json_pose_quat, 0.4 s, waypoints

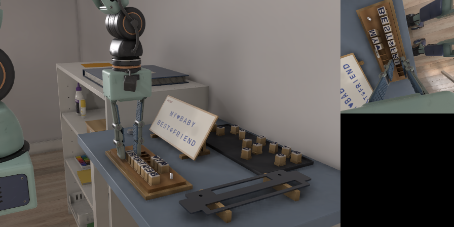R 320 39 43, 0 0 -100, -100 1 0, 25. Base. Camera 59 -674 333, 44 86 -26, 89 -46 0
{"arm": {"position": [0.320, 0.039, 0.043], "rotation": [0.001, -0.705, 0.709, 0.000], "gripper": 0.025}, "base": [0.000, 0.000, 0.000]}

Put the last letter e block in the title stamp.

{"arm": {"position": [0.334, 0.045, 0.075], "rotation": [0.001, -0.733, 0.681, 0.000]}}
